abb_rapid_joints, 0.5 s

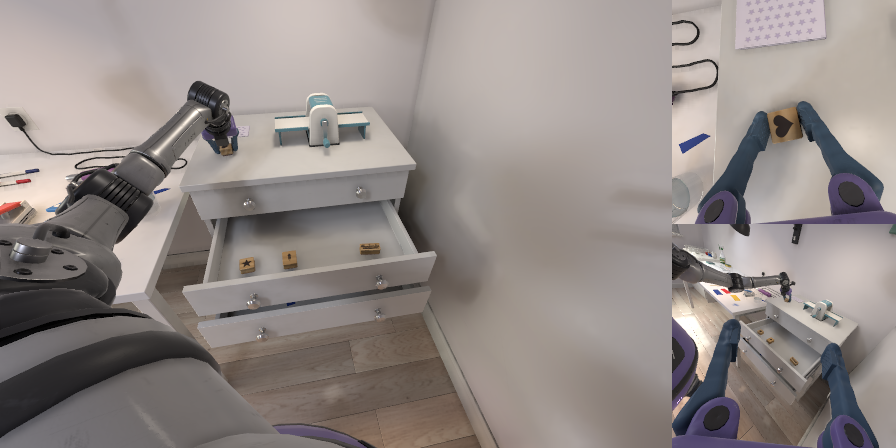R joints 44 31 -12 115 -72 74 -25, 437 -107 1113, 5 99 -15, 100 -6 -4, 100. L joints 41 60 -15 62 -147 74 39, 540 757 864, 33 49 -80, 83 -56 0, 33. Torso joints 147. Camera 108 48 1243, 60 42 -68, 57 -82 0
T_ROB_R: MoveAbsJ [44.1,31.2,-12.2,114.7,-71.9,73.6,-24.6], vmax, fine, tool0;
T_ROB_R: g_MoveTo 100.0;
T_ROB_L: MoveAbsJ [41.0,59.8,-14.9,61.8,-147.3,74.4,38.8], vmax, fine, tool0;
T_ROB_L: g_MoveTo 33.4;
Set_torso [147.4];

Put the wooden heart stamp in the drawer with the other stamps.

T_ROB_L: MoveAbsJ [31.6,66.5,-10.6,82.5,-140.8,83.7,45.8], vmax, fine, tool0;
T_ROB_L: g_MoveTo 23.5;
